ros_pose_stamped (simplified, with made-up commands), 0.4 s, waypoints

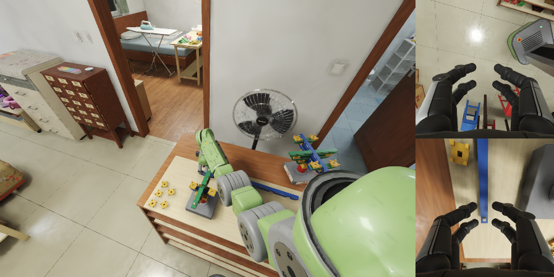R 613 -259 892, -1 0 -100, -74 67 1, 26, tips 18 -21 147, 18 21 147, -18 21 147, -18 -20 147. L 328 498 1045, 0 0 -100, -55 -84 0, 31, tips 18 24 146, 18 -23 146, -18 -24 147, -18 24 146. Base. Head -25 45. Camera 108 -34 1688, 64 -30 -70, -42 -91 0
right_pose: {position: {x: 0.6135, y: -0.2588, z: 0.8920}, orientation: {x: 0.404, y: -0.915, z: -0.003, w: 0.002}}
right_gripper: {position: 0.0261}
right_thumb: {thumb_x: 0.0185, thumb_y: -0.0210, thumb_z: 0.1467}
right_index: {index_x: 0.0184, index_y: 0.0211, index_z: 0.1467}
right_middle: {middle_x: -0.0184, middle_y: 0.0211, middle_z: 0.1467}
right_ring: {ring_x: -0.0184, ring_y: -0.0204, ring_z: 0.1468}
left_pose: {position: {x: 0.3276, y: 0.4985, z: 1.0453}, orientation: {x: -0.958, y: 0.285, z: 0.000, w: 0.001}}
left_gripper: {position: 0.0312}
left_thumb: {thumb_x: 0.0181, thumb_y: 0.0238, thumb_z: 0.1464}
left_index: {index_x: 0.0184, index_y: -0.0234, index_z: 0.1464}
left_middle: {middle_x: -0.0184, middle_y: -0.0241, middle_z: 0.1466}
left_ring: {ring_x: -0.0184, ring_y: 0.0236, ring_z: 0.1465}
base: {forward: 0.0000, left: 0.0000, turn_left: 0.000}
head: {pan: -0.437, tilt: 0.779}

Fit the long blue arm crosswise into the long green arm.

right_pose: {position: {x: 0.6115, y: -0.2623, z: 0.8548}, orientation: {x: 0.399, y: -0.917, z: -0.001, w: 0.001}}
right_gripper: {position: 0.0259}
right_thumb: {thumb_x: 0.0185, thumb_y: -0.0205, thumb_z: 0.1471}
right_index: {index_x: 0.0184, index_y: 0.0214, index_z: 0.1471}
right_middle: {middle_x: -0.0184, middle_y: 0.0214, middle_z: 0.1471}
right_ring: {ring_x: -0.0184, ring_y: -0.0208, ring_z: 0.1469}
left_pose: {position: {x: 0.3277, y: 0.4985, z: 1.0453}, orientation: {x: -0.958, y: 0.285, z: 0.000, w: 0.001}}
left_gripper: {position: 0.0318}
left_thumb: {thumb_x: 0.0181, thumb_y: 0.0238, thumb_z: 0.1465}
left_index: {index_x: 0.0184, index_y: -0.0235, index_z: 0.1463}
left_middle: {middle_x: -0.0184, middle_y: -0.0242, middle_z: 0.1465}
left_ring: {ring_x: -0.0184, ring_y: 0.0233, ring_z: 0.1464}
base: {forward: 0.0000, left: -0.0001, turn_left: 0.000}
head: {pan: -0.436, tilt: 0.779}
